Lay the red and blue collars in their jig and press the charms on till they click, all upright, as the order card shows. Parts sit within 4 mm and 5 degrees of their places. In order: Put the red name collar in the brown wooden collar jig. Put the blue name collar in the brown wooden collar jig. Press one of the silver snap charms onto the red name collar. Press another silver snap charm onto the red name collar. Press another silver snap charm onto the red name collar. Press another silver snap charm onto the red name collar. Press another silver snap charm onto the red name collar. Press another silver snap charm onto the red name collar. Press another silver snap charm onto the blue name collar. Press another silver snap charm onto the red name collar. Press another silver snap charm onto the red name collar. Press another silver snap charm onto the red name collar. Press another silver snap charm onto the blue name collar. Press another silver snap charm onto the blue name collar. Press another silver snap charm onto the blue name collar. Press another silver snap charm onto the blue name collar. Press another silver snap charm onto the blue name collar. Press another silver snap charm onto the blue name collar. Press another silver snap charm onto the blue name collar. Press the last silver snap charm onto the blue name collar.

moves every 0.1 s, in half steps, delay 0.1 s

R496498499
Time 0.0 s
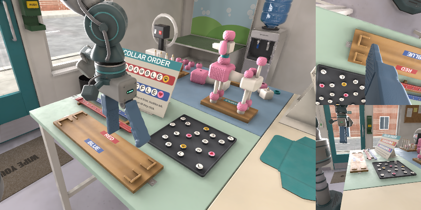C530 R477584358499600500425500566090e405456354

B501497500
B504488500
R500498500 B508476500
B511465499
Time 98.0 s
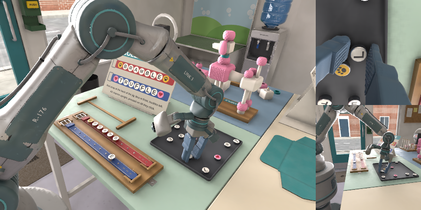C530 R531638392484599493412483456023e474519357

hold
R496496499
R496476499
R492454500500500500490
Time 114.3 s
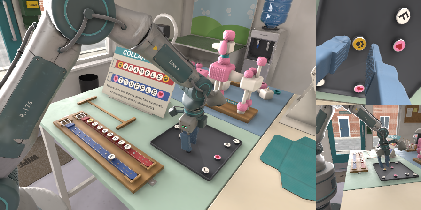C530 R537632406510599513561483578029e465512355

hold
hold
R499496498500500500500
R498498499
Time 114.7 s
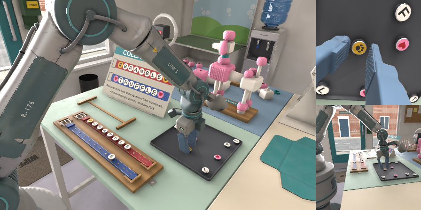C530 R537633406511598513565483574029e465512355

R498500499
R500504500
R500510500
R500516500
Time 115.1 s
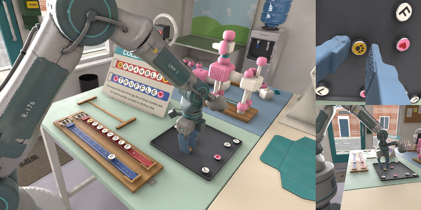C530 R538635406511599513565483574029e466513356

R498520499
R498514499
R498504499500500500487
hold
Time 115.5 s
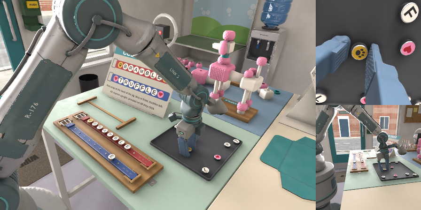C530 R537638406511599513565483574028e468514356

hold
hold
R498494499
R498476499
R492454500501500498490
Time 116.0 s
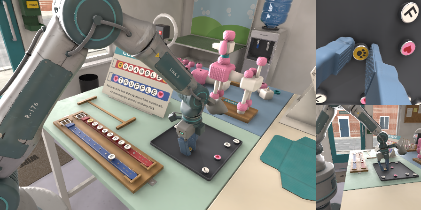C530 R538638406511599513565483574023e467514356

R467440493
R433442487
R400462480
R376486476
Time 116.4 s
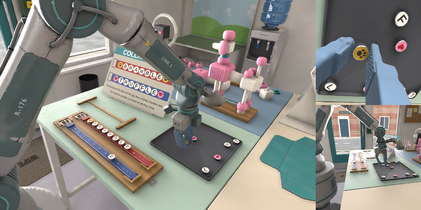C530 R529626404512598513565482574022e455505350

R366498473
R366498473
R370500474499500504500
R382504477
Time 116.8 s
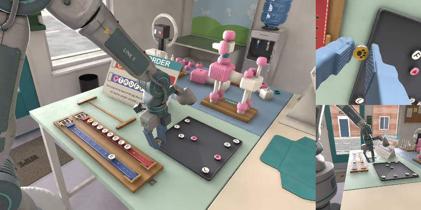C530 R501626398513598513565482574022e438497342

R417516484
R455526490
R482520497
R494506498
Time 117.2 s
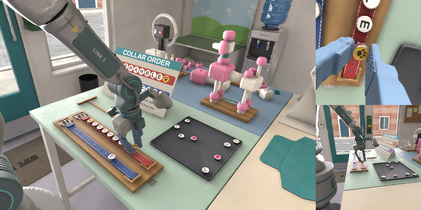C530 R487630395511599513565483574022e433496341

hold
hold
R502508501502500499500
R506516502503500495500
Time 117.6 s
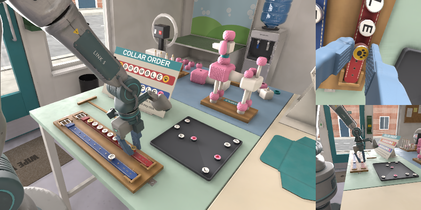C530 R486630396511598513565483574022e434496341

R504518501503500497500
R500514500
R498514499
R498516499
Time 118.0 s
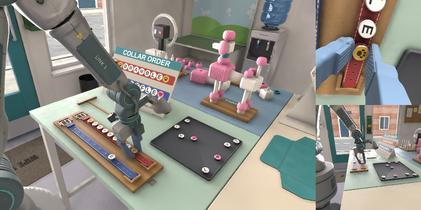C530 R487633396513598515565481574022e436497343

R498518499
R500514500
R500508500
R500502500
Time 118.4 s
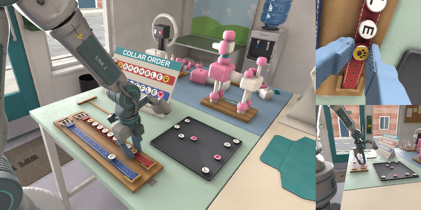C530 R487634396513598514565481574022e436497343

R500498500
R500494500
hold
hold
R500494500
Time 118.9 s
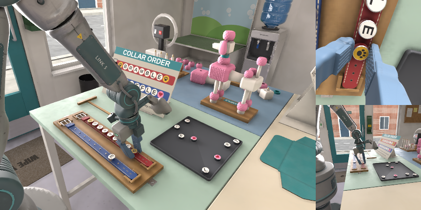C530 R487634396513598514565481574022e435497343

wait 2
R500498500
R500500500500500500510
R500500500500500500506
R500500500
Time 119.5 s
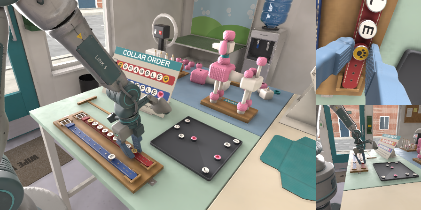C530 R487634396513598514565481574022e436497343

hold
R499494498
R498476499500504500500
R506458500500510500500
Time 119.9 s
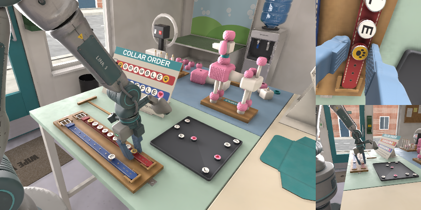C530 R487633396513598514565481573029e435497342

R540456498500524500500
R578468494500540500500
R609484494499554502500
R622494493498560501500
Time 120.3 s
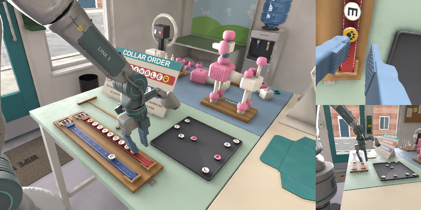C530 R498626396515598511580481558029e438498343

R628498492498566499500
R628498492499568498500
R629496491499570498500
R628498492499572498500
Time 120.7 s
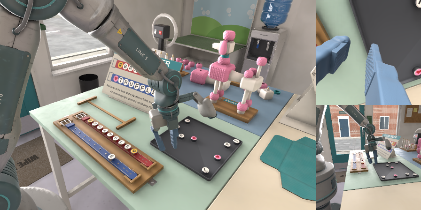C530 R525625394517599503597483514029e454505349

R628498492501572498500
R626500492501568498500
R618506492501562498500
R601518494498556499500
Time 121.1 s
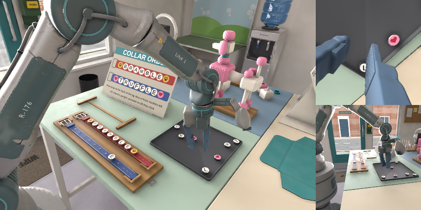C530 R552626393515599494592484465029e472517355

R561534497498546499500
R523542500499532498500
R500526500501516496500
hold
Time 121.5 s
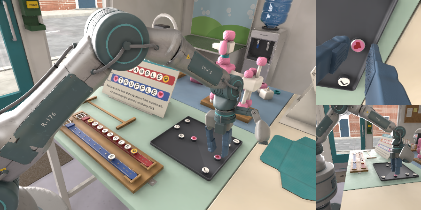C530 R564633392512599489578483439029e480525358

hold
R496498501500500500500
R498500501
R500506500
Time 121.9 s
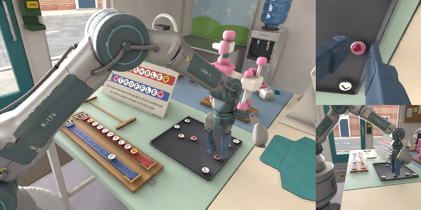C530 R563633392513599490577483439029e480525358

R502510499
R501510498
R498506499
R493502504
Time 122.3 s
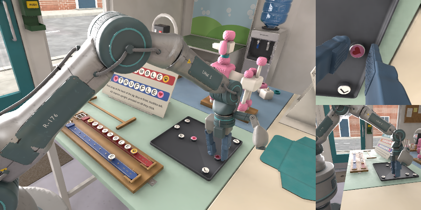C530 R564636392513599490577483439029e482526358

R488500507
R488498507
R490498506
R495498503
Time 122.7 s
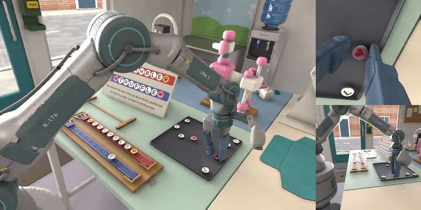C530 R562636393513599490577483439029e481526359

R498500499
R501504498
R499508498
hold
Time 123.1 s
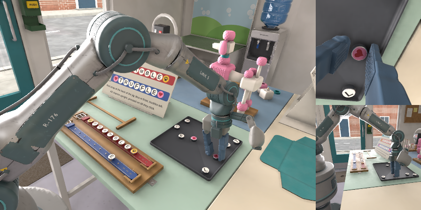C530 R562637393513599490577483439029e481527359

R498500499500500500487
R498498499
hold
hold
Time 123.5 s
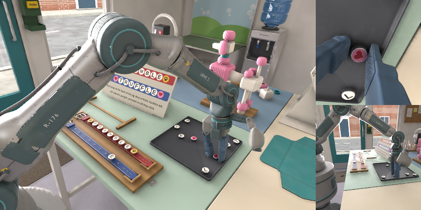C530 R562638393513599490577484439023e481527359

hold
R498492499
R498484499
R498474499498496499490
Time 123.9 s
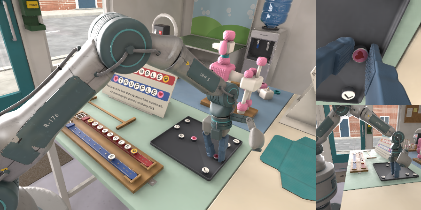C530 R563638393513599490577483439023e481526359

R496468499498488499500
R496460501501472498500
R494456498501456498500
R481456495500444500500
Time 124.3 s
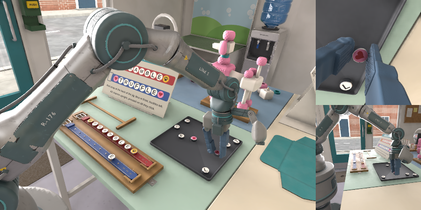C530 R562631393515598491585483451022e478522357

R465464493500440500500
R451476491500436500500
R440490490500432500500
R439496490500426500500
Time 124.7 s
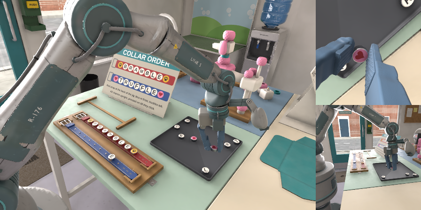C530 R555625392517598498598483493022e469513352

R437498488501424502500
R439498488501420502500
R439498488500418500500
R439496488500416500500
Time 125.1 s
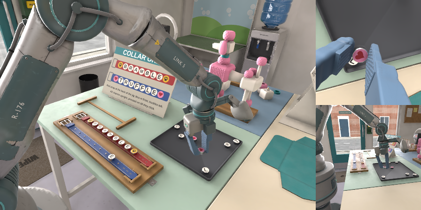C530 R542625389515598508586483548022e461507346

R439496488500414500500
R439498488499410502500
R439498488499408502500
R439498488499408502500
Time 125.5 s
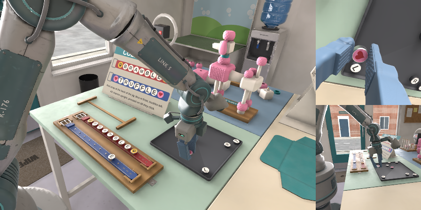C530 R530625387508599515540483590022e456503342

R441498489499408502500
R441498489499408502500
R441498489500408500500
R439498488500408500500
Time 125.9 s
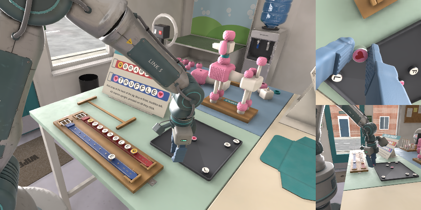C530 R518625385496599517476483595022e452502341

R439498488499408502500
R441498489498408501500
R441498489498408501500
R440498490500410500500
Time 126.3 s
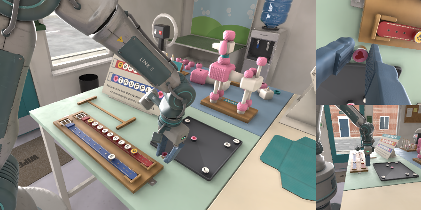C530 R505625382487599510421483559022e448500341

R440498490500414500500
R439498488498416501500
R439498488498418501500
R440498490500420500500
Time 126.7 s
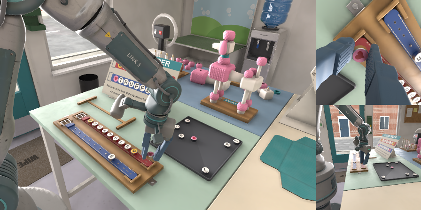C530 R493625380483599500401483500022e442498341

R440498490500424500500
R440498490500426500500
R443498489498430501500
R447500490498434501500
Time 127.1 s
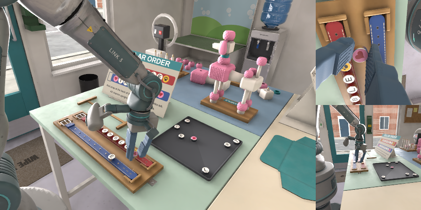C530 R481625378486599492417484447022e435496339

R455504492500438500500
R469512494500444500500
R483518495500450500500
R494520500500468500500
